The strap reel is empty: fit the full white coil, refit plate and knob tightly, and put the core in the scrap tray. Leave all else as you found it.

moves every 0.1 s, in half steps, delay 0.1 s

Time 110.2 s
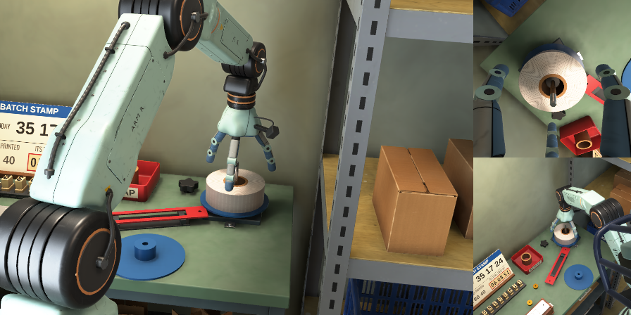C524 R507634543500600500405500469142t500418647i571541647m429541647e473538470

R500500500
hold
R498500496t500506500i495497500m505497500
R486498484t500512500i489494500m511494500
R472492469
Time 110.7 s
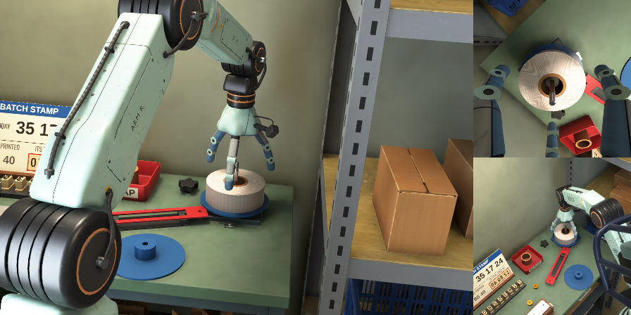C524 R506634542500600500405500469140t500422647i568539647m432539647e473538470

R456488449t500508499i491495499m508495499
R444486435t500506499i491495499m509495499
R436484428t500505500i491494500m509495500
R434484427t500506500i490494500m510494500
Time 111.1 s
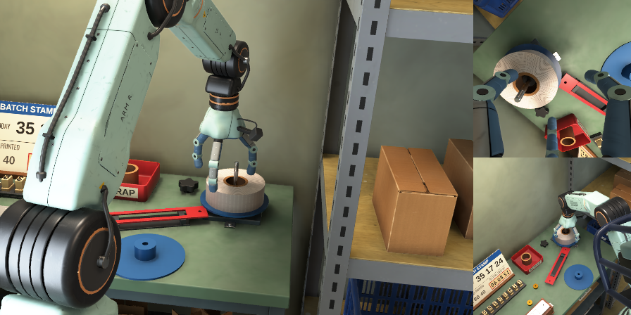C524 R496632531501600500405501469113t500434647i555532646m445532647e467528462

R436484425t500507500i489494500m510494500
R437484426t500508500i490494500m510494500
R436486425t500508500i490494500m510494500
R434490427t500508500i496497500m504498500
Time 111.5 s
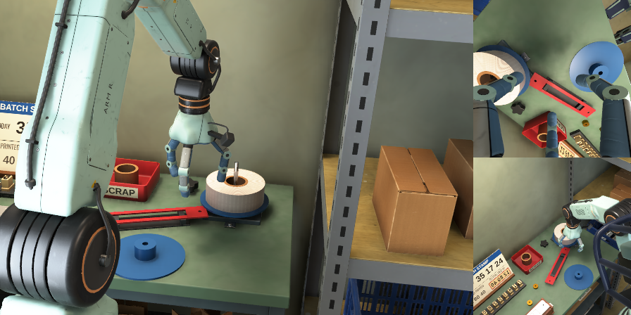C524 R482628514501600501405501469089t500442647i543525647m457525647e459517448

R434496427t500509500i496498500m504498500
R436506428t500509500
R444524435t500502500i495498500m505497500
R455538447t500513498i481489495m519489495
